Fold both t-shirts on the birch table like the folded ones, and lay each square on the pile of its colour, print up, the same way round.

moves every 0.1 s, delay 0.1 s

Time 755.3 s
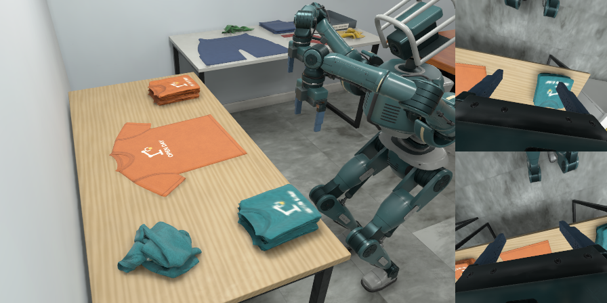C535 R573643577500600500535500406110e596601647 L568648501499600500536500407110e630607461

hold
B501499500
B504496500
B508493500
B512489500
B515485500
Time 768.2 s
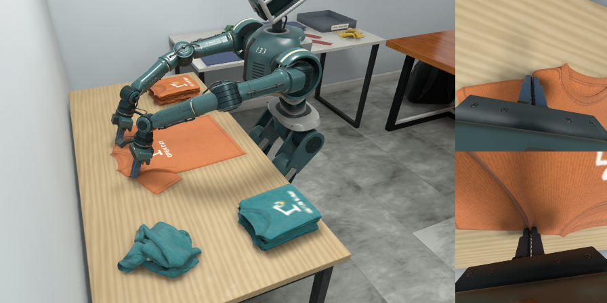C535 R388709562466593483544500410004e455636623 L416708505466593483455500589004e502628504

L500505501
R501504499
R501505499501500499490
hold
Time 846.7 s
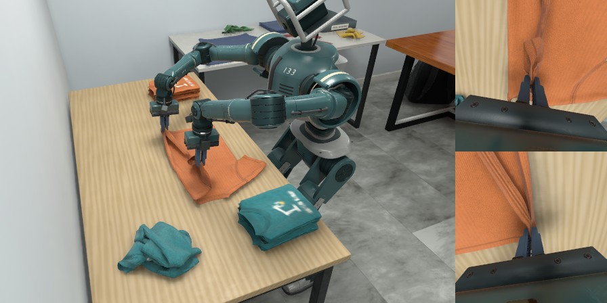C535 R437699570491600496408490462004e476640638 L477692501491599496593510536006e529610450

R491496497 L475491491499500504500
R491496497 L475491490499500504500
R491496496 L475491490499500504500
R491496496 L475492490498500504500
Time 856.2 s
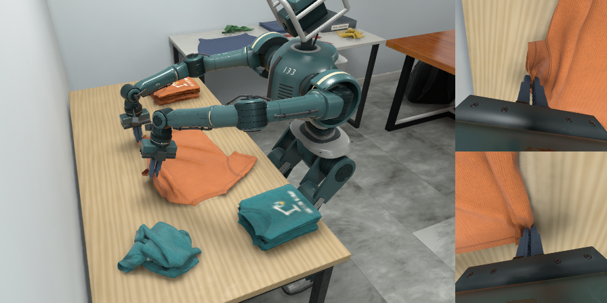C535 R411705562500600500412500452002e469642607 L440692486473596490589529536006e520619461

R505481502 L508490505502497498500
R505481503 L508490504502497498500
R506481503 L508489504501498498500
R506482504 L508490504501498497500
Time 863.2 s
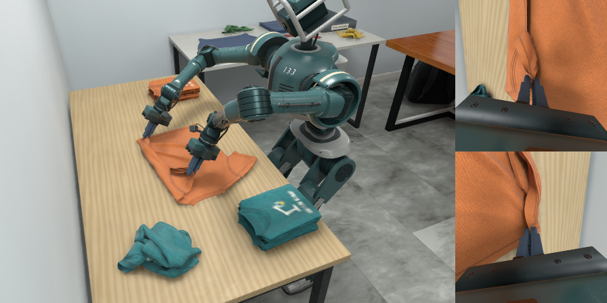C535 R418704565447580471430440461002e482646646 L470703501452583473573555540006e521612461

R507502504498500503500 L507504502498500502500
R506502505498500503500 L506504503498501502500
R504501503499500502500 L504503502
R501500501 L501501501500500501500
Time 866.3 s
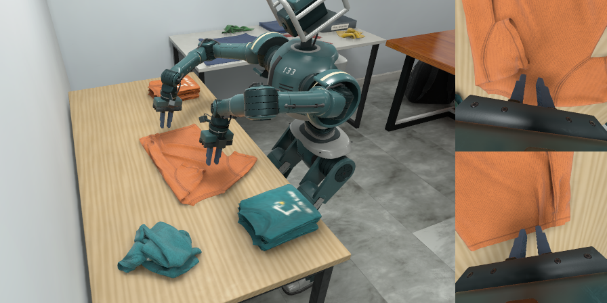C535 R437698576481598490415479453019e482640648 L489698511482598490586520547022e525608456

R501500494 B499494500
R501500493 B499493500
R502500492 B499492500
R502500492 B499491500
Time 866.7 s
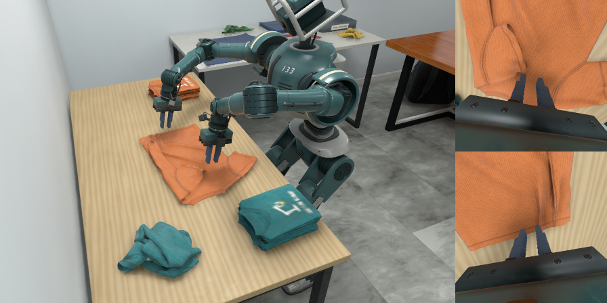C535 R437698576481598490415479452019e480640649 L488698514482598490586520547022e525608459

R502500490 B499490500
R502500489 B498489500
R503500489e495497492 B498488500
R503500488 B498488499
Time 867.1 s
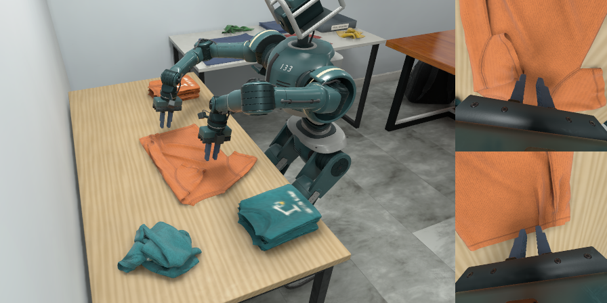C535 R437698576481598490415479453019e477641650 L487698518482598490586520547022e524608463

R503500486 B498487499
R503500486 B498486500
R503500486 B498485500
R503500486 B498485500
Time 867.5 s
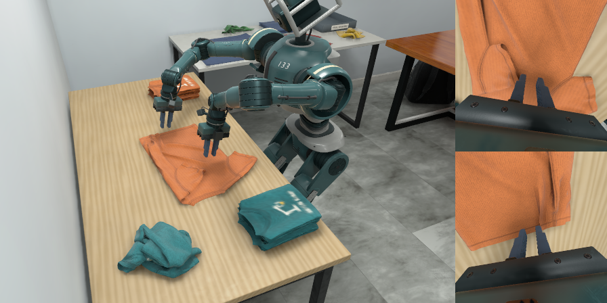C535 R437698577481598490415479453019e473640652 L485698525482598490586521547022e522608470

R504500485 B498485500
R504500484 B498484500
R504500484 B498484500
R504500484 B498483500
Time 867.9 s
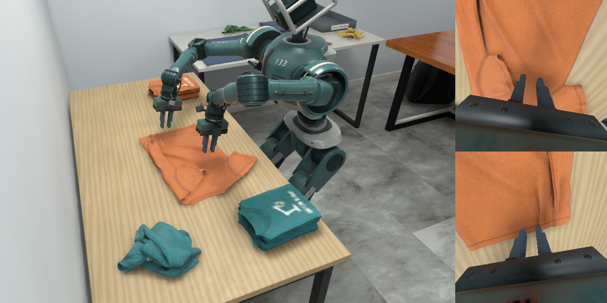C535 R437698577481598490415479453019e470641653 L484698531482598490586521547022e521608475

R503500484 B497483500
R503500484 B497484500
R504500484 B498484499
R504500484 B498483499
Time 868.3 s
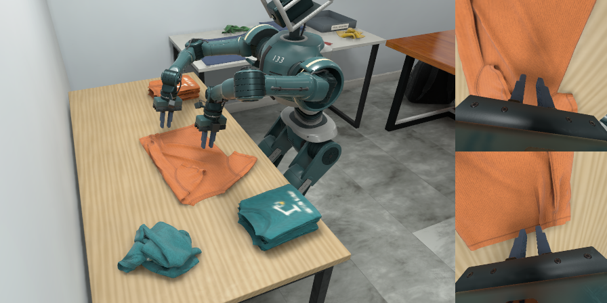C535 R437698577481598490415479453019e465642655 L482698539482598490586521547022e518608484

R503500485 B498483500
R504500485 B498484500
R504500484 B498485500
R503500485 B498486500
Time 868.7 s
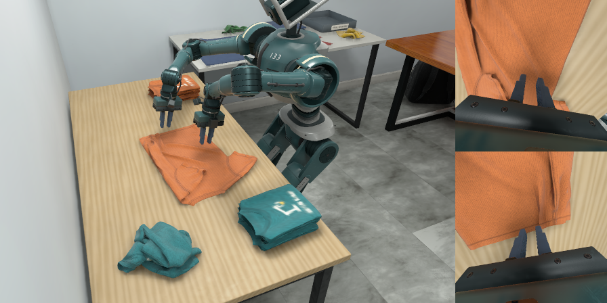C535 R437698577481598490414479453019e463642656 L480698546482598490586521547022e517608490

R503500486 B498486500
R503500487 B498486500
R503500488 B498487500
R503500488 B498488500
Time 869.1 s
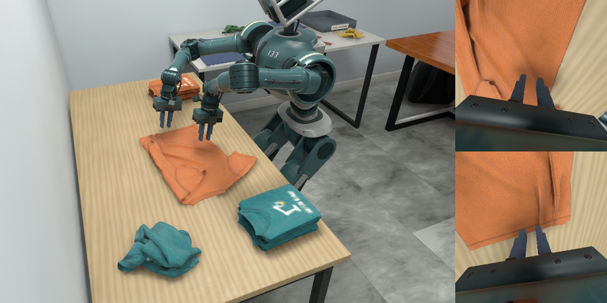C535 R437698577481598490414479453019e461643656 L479698552482598490586521547022e516608496

R503500488 B498489500
R502500490 B498489499
R502500491 B499490499
R502500492 B499491500
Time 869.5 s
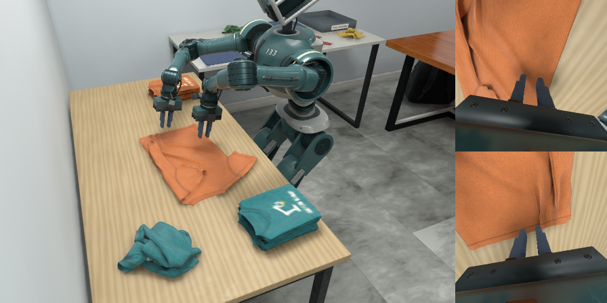C535 R437698578481598490414479453019e459643657 L478698557482598490586521547022e514608502

R502500493 B499493500
R501499494 B499494500
R501499495 B499495500
R501500496 B499496500
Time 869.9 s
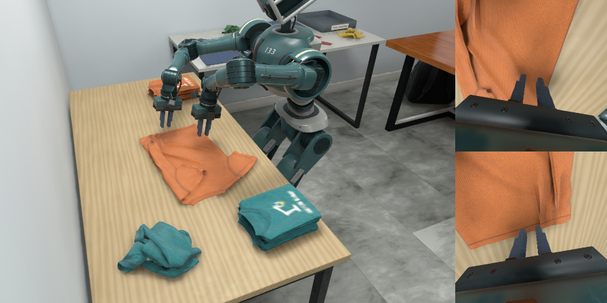C535 R437698578481598490414479453019e458643657 L477698560482598490586521547022e514608505

R501500497 B500497500
R500500498
hold
hold
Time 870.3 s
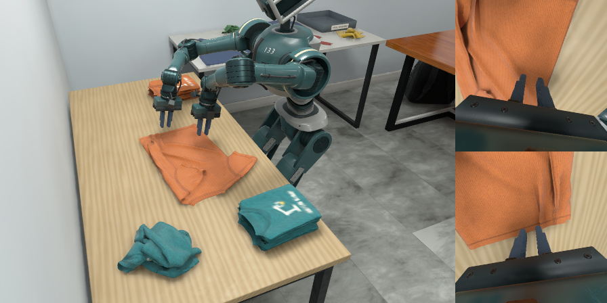C535 R436698578481598490414479453019e458643657 L477698561482598490586520547022e513608506

hold
hold
R505500503500500499512 L512499492500496497512
R511499506 L524498485500492495500
R513498508501500499500 L528498483501491494500
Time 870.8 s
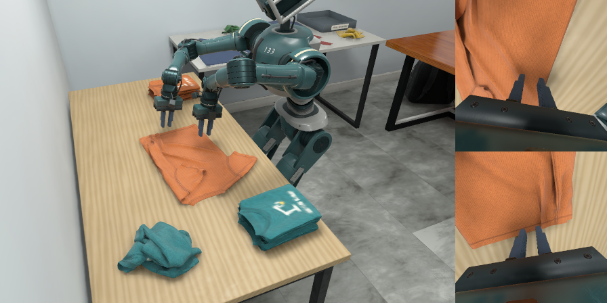C535 R439698579482598490414480453019e458643658 L482698557486598490584517552034e516608503

R513499508501499498500 L528498483501491494500
R513500508501499498500 L527498482500491493500
R513499508501500498500 L527498482500491493500
R513499507501500498500 L527498483500491494500
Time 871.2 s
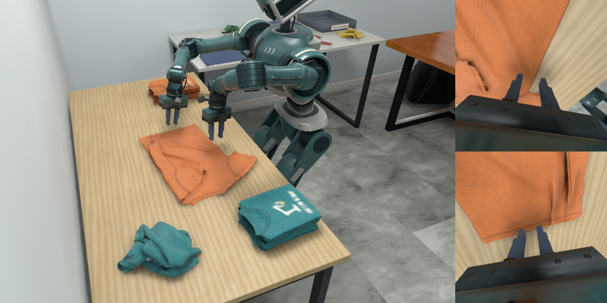C535 R445697582485598491414482452031e458643662 L494697550497599489577509563034e523607495

R513499507501500498500 L527498483500491494500e518497484
R514500508501499498500 L528499484501492493500e518497486
R516500508501499498500 L528499485500492494500
R519501508501500498500 L527501486499491495500
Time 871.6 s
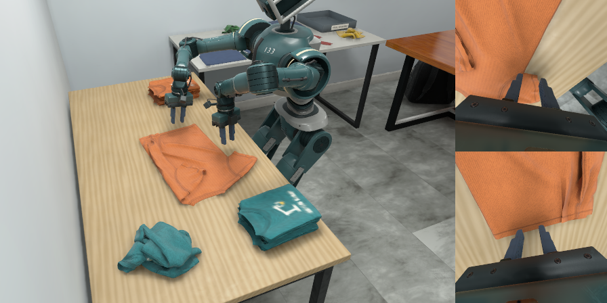C535 R450697585487599492414485451031e458643664 L505696543506599491570502571034e529606490

R521503509501500498500 L526503488499491497500
R524504510502500497500 L525505490498492499500e515508488
R526505510502500497500 L525507491497492500500e513514489
R525508509502500497500 L522510492496492500500e509515490
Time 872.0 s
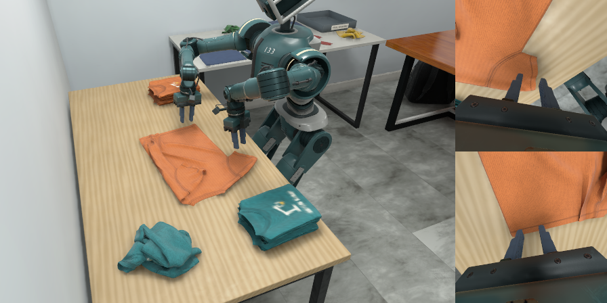C535 R461699590491599495414489451031e459645667 L518698538511599489559502581034e538609483

R523512508502500497500 L519513494496493500500e505518492
R516518506501500498500 L514517496498496500500e504522493
R510520504 L509518498e503524495
R505513502 L505512499e502517497
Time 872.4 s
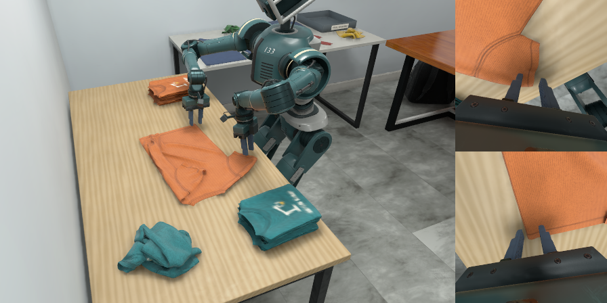C535 R469706593494600496413493451031e460649668 L524705536512598487553505585034e540619479

L501504500500499500500
R500501500
hold
L500501499
R499503500 L502504497
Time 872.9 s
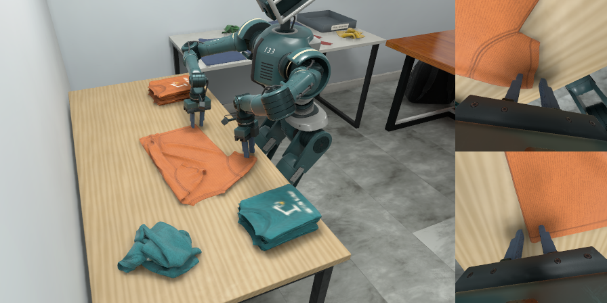C535 R469707593494600496413493451031e460649669 L525706536512598487552505585034e540620479

R499506501 L503507495
R499506501 L502506496
R499504500 L501504498
R500503500
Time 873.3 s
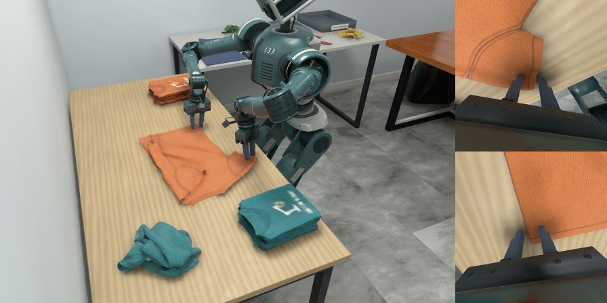C535 R469709593494600496413493451031e461650669 L525709534512598487552505585034e542622478

R500503500 L500502500
hold
L500502500
hold
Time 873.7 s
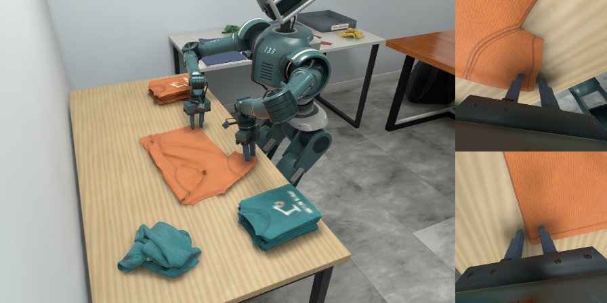C535 R469709593494600496413493451031e461650669 L526709534512598487552505585034e542622478

hold
R500502500500500500468 L500500500500500500466
R499502499 L499500499
R497502499 L498500497
R496502498 L497501496
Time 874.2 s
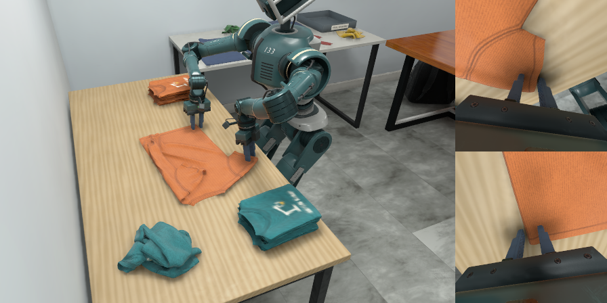C535 R468709593494600496413493451018e461650669 L525710534512598486552505585020e542622478

R497502498 L497501497
R497503499 L498501497
R496503499 L498502496
R496502498 L497502496
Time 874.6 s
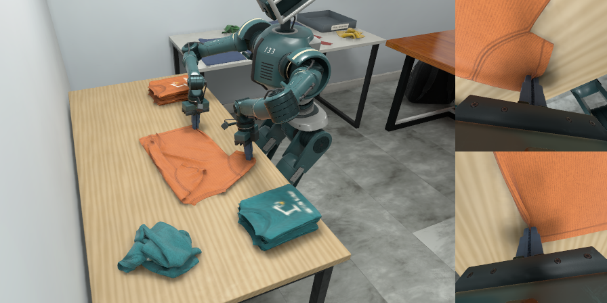C535 R467709592494600496413493450002e461650668 L524709533512598487552505585002e543622478

R496502498 L497502496
L498502497
hold
hold
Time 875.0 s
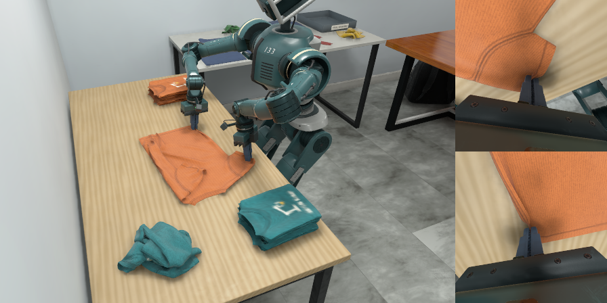C535 R466709591494600496413493451002e460650668 L524710531512598487552505585002e544622477

R499503500
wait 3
R498498500501500498500 L495492497501502499500e506501498
R497494499502500497500 L491483494502503498500e513500495
R497491498502500497500 L490480494503503497500
R497491498502500497500 L490479495503503498500
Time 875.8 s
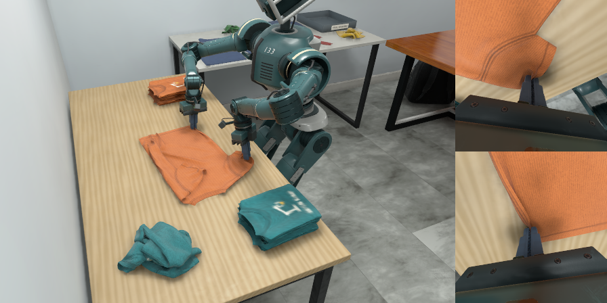C535 R465708591497600498413496450002e460649666 L521705530513598489555502584002e548621476

R496491498502500496500 L488479494503504498500
R496492498503500495500 L488481493503505498500
R495493497504500494500 L486483492503507499500
R495495497504500494500 L485484492504508500500
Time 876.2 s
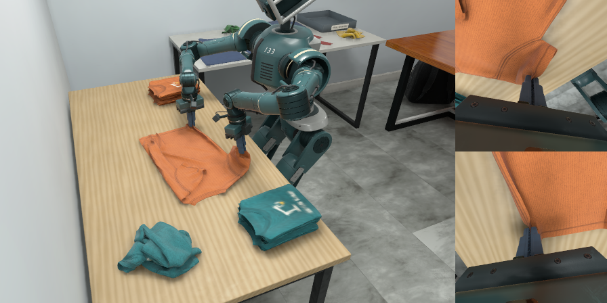C535 R464704590502600501413502450002e459648664 L517697527515598492559498581002e551618475

R495495497503500494500 L484484491504508500500
R494494497504500494500 L484484491504508500500
R494494497504500493500 L484486492504509500500
R495496497504500493500 L483488491504509499500
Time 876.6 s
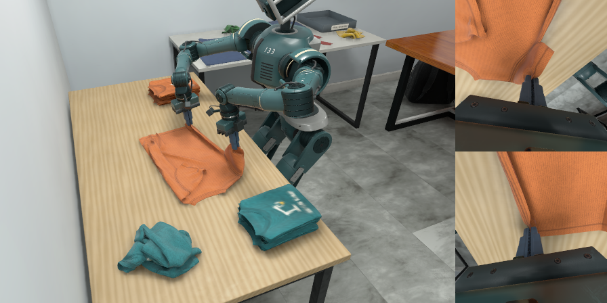C535 R461701589513599508414515451002e458646659 L509689523515599496570492571002e553616475

R494498497503500494500 L482491490504510498500
R493498497503500494500 L481493490505511497500
R493498497504500494500 L480494489505511497500
R493499496504500494500 L480495489505511497500e488496505
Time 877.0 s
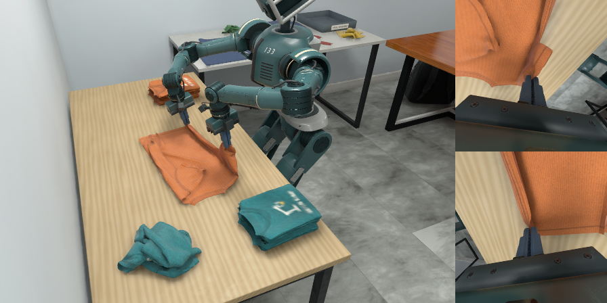C535 R458700588523597513416526452002e458646653 L501685519518598501580485558002e550615476

R493500496503499494500 L481499490504511496500
R493500497503500494500 L481502489504511496500
R494502497503500494500 L481506489504510496500
R494503497503500495500 L482509490503510496500
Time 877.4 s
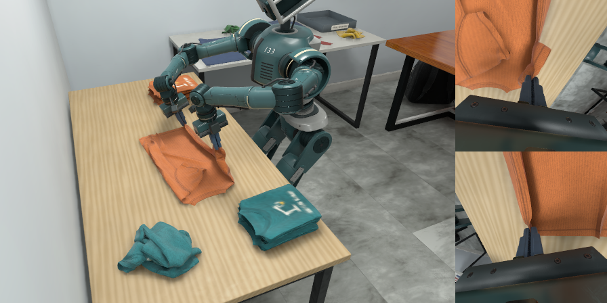C535 R455700586531593518419536454002e459646647 L492684514524597504587476543002e543616478

R495504498503500495500 L482510491502510496500
R495503497503500495500e501496484 L482511490502510495500
R495503497503500495500e501494484 L482511490502510495500
R494503497503500496500e502496484 L483512490502510496500
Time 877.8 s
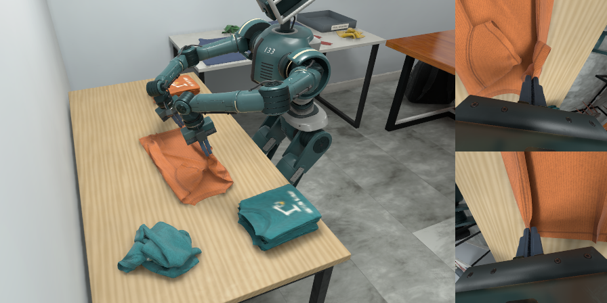C535 R453701585539590522422545455002e459645641 L484689509532595503590468529002e534619483

R495504498503500496500e503500484 L484515491502509497500
R496505498503500495500e504500484 L485517492502508497500e480507512
R496506498502500495500e505503484 L486518492502507497500e481507514
R496505498502500496500 L486517492502507497500
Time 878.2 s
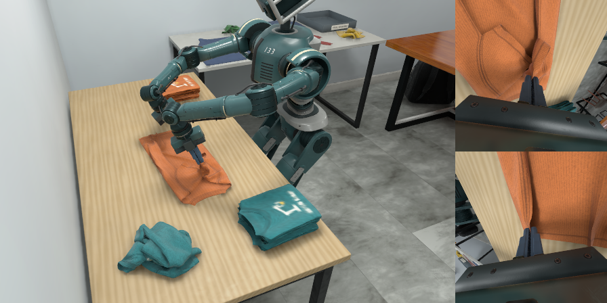C535 R450703584545585526426552457002e461645633 L477696506538593502591462515002e525623489

R496505498503500496500 L487517492502508497500
R497505499503500496500 L488516493501507497500
R498503499 L492511496500504498500
hold
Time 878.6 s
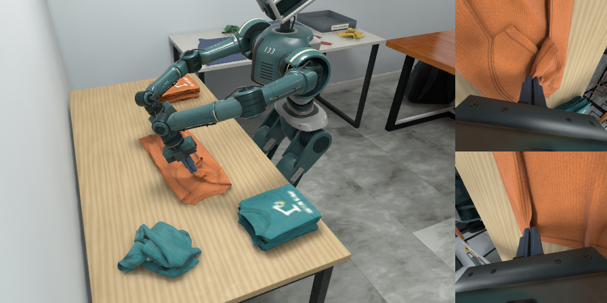C535 R449705583550582529429558460002e464646627 L472703502543590500590457505002e519629495

hold
hold
hold
hold
R496499499499500501500 L495500497501499501500
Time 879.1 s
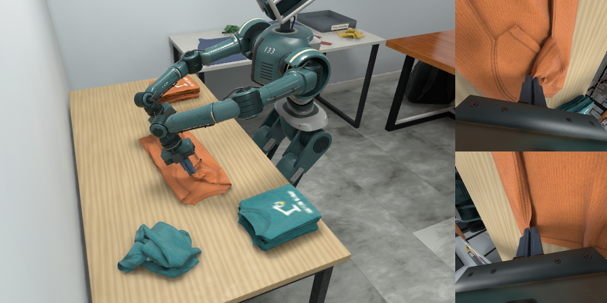C535 R449705583550582529429558459002e464646627 L472703502542591500590458505002e519629495

R493499497499500502500 L490500495501498502500
R491500496499500502500 L489501495500497503500
R491500496499500502500 L489501495500497503500
R492499495499500502500 L489501494501497502500
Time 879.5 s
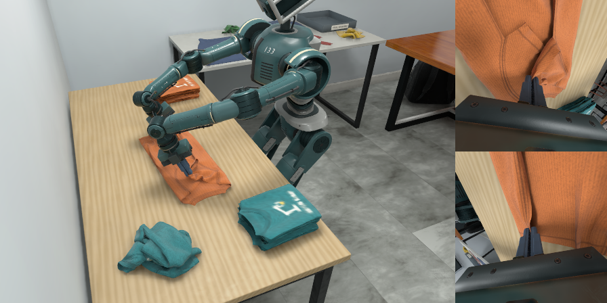C535 R445705581548583527428555459002e465645624 L468703500540592502592460508002e517630496

R492499496499499502500 L490501495501497502500
R495500498 L494501498
L498500499
hold
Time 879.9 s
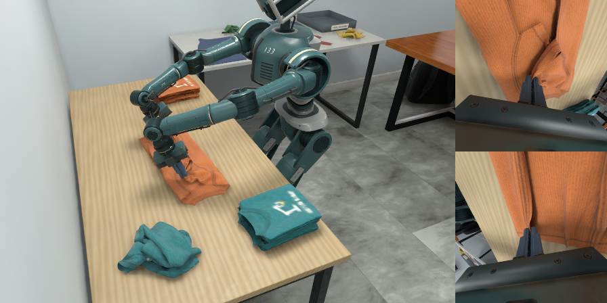C535 R443705580546585527427553457002e466645621 L464704499537593504592462511002e516631498

hold
hold
R495501497498501504523 L495500499498498504528
R491502495496501508500 L490501497497496507500
R489501495495501509500 L490501497498496508500
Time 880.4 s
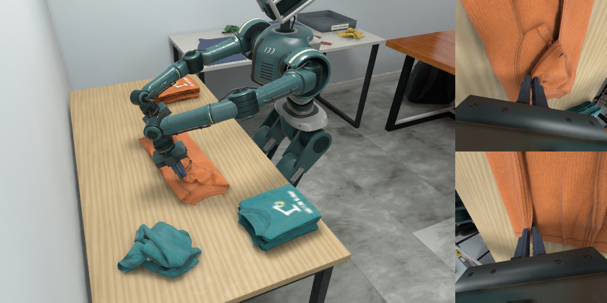C535 R441705579542587525424549457012e466644622 L463704498534594503593466513010e516631497

R489500495494500509500 L490500497498497508500
R490500495494500509500 L490499497498496508500
R490499495495500509500 L490498497499496508500
R492496496495499509500 L491496498499496507500
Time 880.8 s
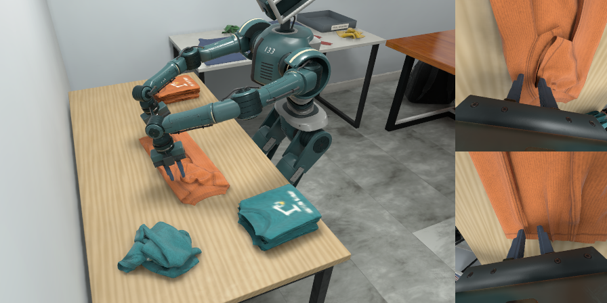C535 R436705577528595516418532453025e462642629 L458703497520598502596480520030e519629494

R495493499495497508500 L492494500498494507500
R497490502495496507500 L492490503498493507500
R498487503495495506500 L493488504499492506500
R499486503495494506500 L494487504499492506500
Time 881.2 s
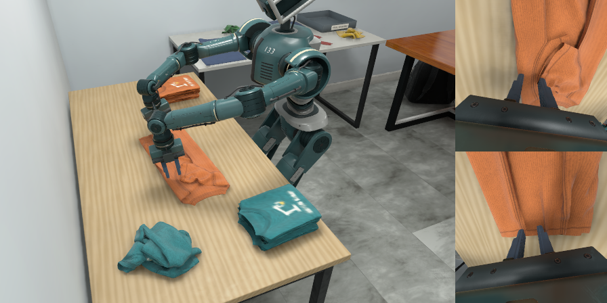C535 R435702577518598511417521448025e460640636 L455700497511599501595489529030e521627493

R500486503495494506500 L494487504498492506500
R500487504496495506500 L493487504498492506500
R499488504496495505500 L494488504499492506500
R499492502 L496493502500495504500
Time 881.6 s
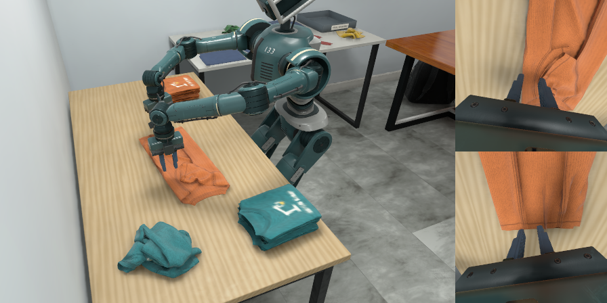C535 R435695579507600504421508439025e457636646 L452694499501600500591499542030e524622490

R500497500499499501500
hold
hold
B501499500
B507495500
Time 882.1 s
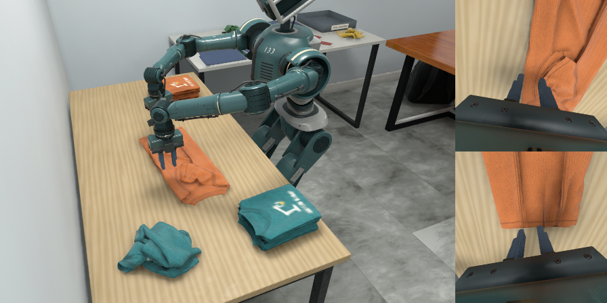C535 R435694579506600503422506438025e457635647 L451693499499600500590501544030e524622490

B516488500
B523483500
B522484500
B513491500
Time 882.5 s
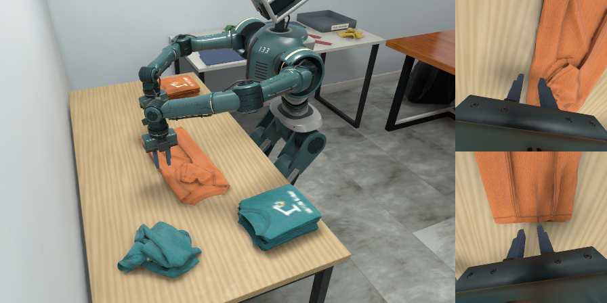C535 R426695581506600503422507438025e447635650 L442693502500600500590500543030e514622493

hold
hold
hold
hold
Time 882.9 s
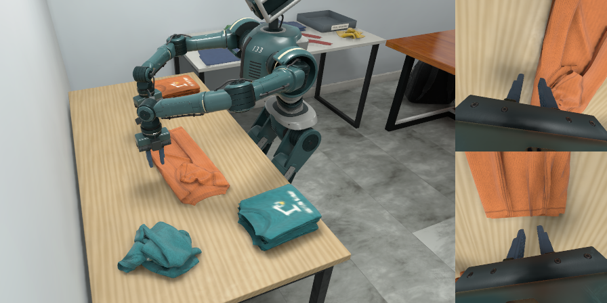C535 R424694581506600503422507438025e446635650 L440693502500600500590500543030e513622493

hold
hold
R505500502499507502515 L496499509500493501510
R509499504498515503500 L491498518500486503500
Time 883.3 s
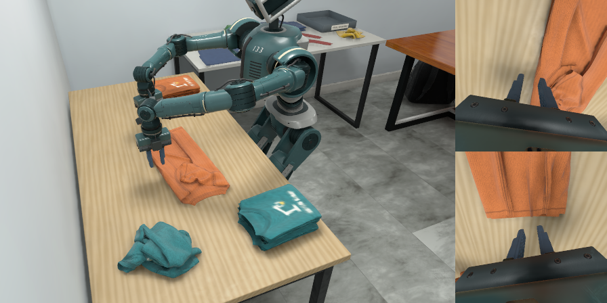C535 R425694582505600502419505441029e446635651 L440693504499600500588501547033e513622493

R510499505497517503500 L490497522500484504500
R510499505497517503500 L490498522500484503500
R511499505498517504500 L490498521500484503500
R511499505498517504500 L490497521500484503500
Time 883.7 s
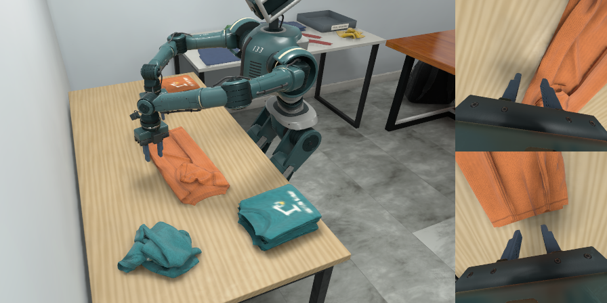C535 R429694584500600498408500461040e446636657 L435692512495600499576505565040e510621495

R510499506497517504500 L490497521501484504500
R510500506497517503500 L490498521501484504500
R510500505498517503500 L490498521500484503500
R510499505498517503500 L490497521500483503500
